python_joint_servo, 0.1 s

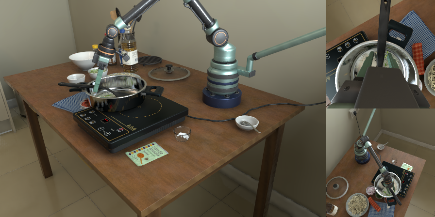R joints 28 33 92 34 6, 486 -256 132, 33 -17 -93, -55 -84 -4, 41. Camera 948 721 556, -57 -69 -45, -76 65 -3
arm.servo_j([0.485, 0.573, 1.599, 0.588, 0.104])
arm.gripper.move(0.041)

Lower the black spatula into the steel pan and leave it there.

arm.servo_j([0.485, 0.513, 1.623, 0.624, 0.104])
